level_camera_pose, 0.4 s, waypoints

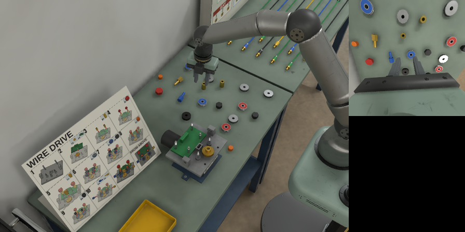R 96 1140 1105, 0 100 0, 92 0 -39, 33. Base. Camera 1249, -1 78 63, 100 1 0
R524785526500600500592500461033 B500500500

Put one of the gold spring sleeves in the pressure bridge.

R528797540500600500593500464033
